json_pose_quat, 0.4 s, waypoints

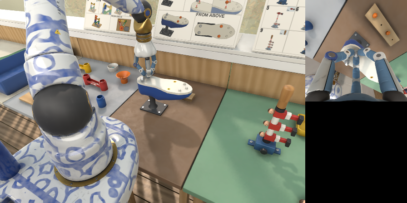R 505 80 166, 0 1 -100, 20 -98 -1, 11, tips 0 -14 145, 11 7 146, -11 7 146. Base. Camera -114 -328 589, 67 42 -61, 49 -87 -7
{"arm": {"position": [0.505, 0.080, 0.166], "rotation": [0.006, -0.995, -0.099, -0.002], "gripper": 0.011, "thumb": [0.000, -0.014, 0.145], "index": [0.011, 0.007, 0.146], "middle": [-0.011, 0.007, 0.146]}, "base": [0.000, 0.000, 0.000]}

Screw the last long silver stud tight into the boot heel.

{"arm": {"position": [0.505, 0.081, 0.168], "rotation": [0.006, -0.996, -0.094, -0.001], "gripper": 0.014, "thumb": [0.000, -0.015, 0.145], "index": [0.012, 0.007, 0.146], "middle": [-0.013, 0.008, 0.146]}}
